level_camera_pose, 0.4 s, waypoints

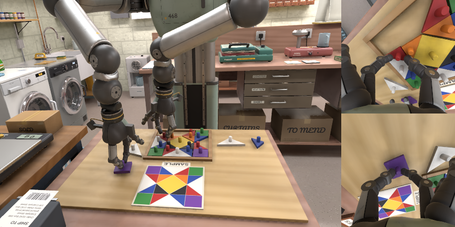R -171 401 655, 2 99 10, 30 -10 95, 9, tips 0 -14 145, 23 100 131, 0 13 147, -23 99 133. L -49 402 851, -7 99 8, 66 10 -74, 23, tips 0 22 145, 23 -98 133, 0 -19 147, -23 -98 133. Base. Camera 1243, -2 36 93, 100 6 0
R457600414502599510530490595009t500500500i500500500m500500500r500500500 L488600463493599508566510426023t500500500i500500500m500500500r500500500 B500500500

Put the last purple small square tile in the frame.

R458592417502599510530490595000t500504499i500496503m500495499r500502499 L491594462493599508566510426022t500499500i500495496m500499500r500495496
